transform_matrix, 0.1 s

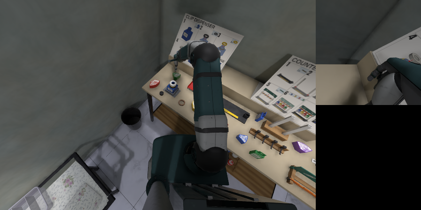R 765 64 74, 0 1 -100, 100 5 0, 44, tips 15 6 124, 15 88 125, 6 43 74. Base. Head 2 62. Camera 5 176 804, 47 2 -88, 4 -100 0
matrix: -0.053 0.999 -0.001 0.765 0.999 0.053 0.012 0.064 0.012 -0.001 -1.000 0.074; gripper: 0.044; thumb: 0.015 0.006 0.124; index: 0.015 0.088 0.125; middle: 0.006 0.043 0.074
base: 0.000 0.000 0.000
head: 0.042 1.081

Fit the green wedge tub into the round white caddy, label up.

matrix: -0.082 0.997 0.000 0.766 0.997 0.082 -0.015 0.063 -0.015 -0.001 -1.000 0.075; middle: 0.006 0.044 0.074
